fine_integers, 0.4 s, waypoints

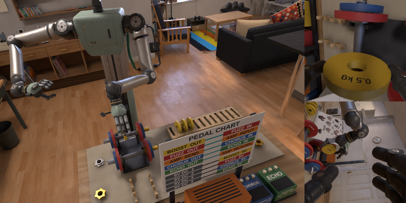R 441 -276 370, 18 98 4, -1 -4 100, 45, tips 0 -32 145, 23 31 146, 0 31 146, -23 31 147. L 657 155 219, 51 18 -84, -79 -27 -54, 78, tips 0 51 145, 23 -78 145, 0 -45 146, -23 -78 145. Base. Camera 1453 372 980, -81 -5 -59, -1 100 -8
44054,-27617,36972,1901,20810,21598,4490,0,-3197,14510,2303,3079,14608,0,3063,14626,-2303,3054,14652,65690,15462,21919,-21492,15321,-4530,7778,0,5094,14522,2303,-7772,14494,0,-4454,14648,-2303,-7813,14543,0,0,0

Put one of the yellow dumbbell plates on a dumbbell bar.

44059,-27640,36966,1898,20803,21606,4557,0,-3236,14517,2303,3086,14602,0,3071,14620,-2303,3050,14650,74267,4076,21106,-21038,14943,-5061,6271,0,2033,14108,2303,-7735,14510,0,-253,13541,-2303,-7803,14550,2,-6,-5
